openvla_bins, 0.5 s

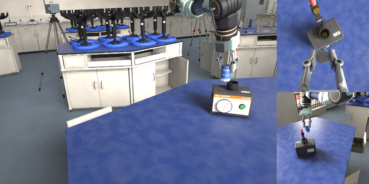R 326 -95 750, 29 73 62, 73 25 -64, 32. Base. Camera 608, -4 -92 -39

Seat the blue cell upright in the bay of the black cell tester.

138 125 126 129 118 120 50 128 128 128
